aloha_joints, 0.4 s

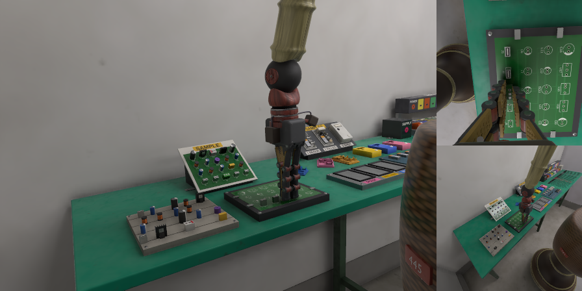R joints 47 17 44 103 0 17 -77, 333 -320 840, -1 0 -100, 51 -86 -1, 10. Torso joints 287. Base. Camera 439 401 1111, 8 -98 -20, -100 -6 -7
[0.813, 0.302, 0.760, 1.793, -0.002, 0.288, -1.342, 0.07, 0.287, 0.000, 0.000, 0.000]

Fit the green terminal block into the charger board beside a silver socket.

[0.814, 0.304, 0.761, 1.792, -0.004, 0.288, -1.342, 0.19, 0.287, 0.000, 0.000, 0.000]
